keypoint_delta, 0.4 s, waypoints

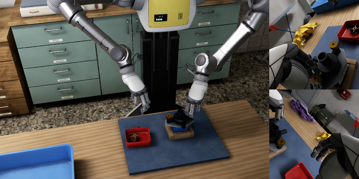R -6 862 1060, 0 100 0, 51 0 -86, 59, tips 12 13 134, 26 88 135, 7 89 135, -11 43 71. L 227 934 1082, 0 100 0, 40 0 92, 17, tips 16 -35 134, 26 -68 135, 7 -67 135, -11 -45 61. Base. Camera 1061, -2 59 80, 100 3 0

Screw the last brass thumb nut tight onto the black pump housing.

R500500500498500504503500496t500500500i500500500m500500500r500500500 L500497500502501504498501496t500501500i500499500m500498500r500501502 B500500500
